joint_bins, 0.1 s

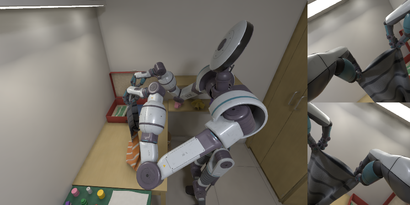R joints 33 39 2 138 38 -84 22, 590 -266 517, 53 10 -84, 83 17 54, 0, tips 20 49 153, 33 63 155, 7 57 152. L joints 67 23 -53 133 14 -97 55, 590 -64 517, 51 -14 -85, -82 21 -53, 0, tips 21 -49 154, 26 -68 155, 5 -62 155. Torso joints 569. Base. Camera 326 744 1056, 9 -82 -56, -100 -8 -6

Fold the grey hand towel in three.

128 128 128 128 128 128 128 0 128 128 128 128 128 128 128 128 128 128 128 128 128 128 128 128 0 128 128 128 128 128 128 128 128 128 128 128 128 128
